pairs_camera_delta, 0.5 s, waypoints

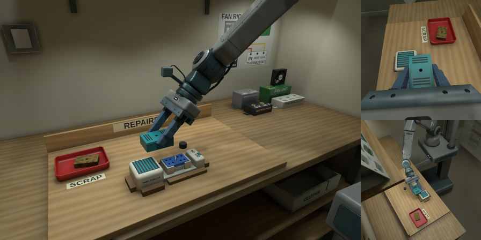R -60 42 583, -60 80 2, -47 -37 80, 52. Base. Camera 387, 0 -91 -41

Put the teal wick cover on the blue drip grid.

position x=+49 y=+31 z=-14 rotation rx=-0.2 ry=-0.1 rz=-0.3 grip=-5
